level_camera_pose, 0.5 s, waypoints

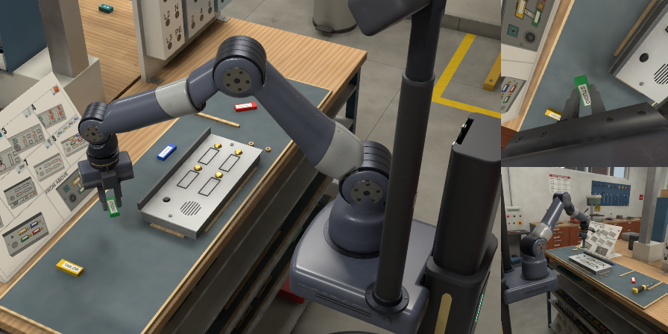R -333 1197 1312, 0 100 -1, 94 0 35, 21. Base. Camera 1293, -1 64 77, 100 2 0
R417799578500600499594500535021 B500500500

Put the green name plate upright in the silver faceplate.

R434799587501600500539500592000
